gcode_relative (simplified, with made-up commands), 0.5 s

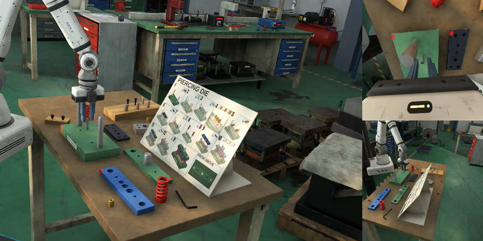R 247 -286 83, 1 1 -100, 78 -63 0, 21. Base. Camera -962 -975 652, 90 24 -37, 30 -95 11

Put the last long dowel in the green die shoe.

G91 G1 X37.6 Y-7.0 Z67.2 A-0.1 B-0.1 C4.8 S28.4
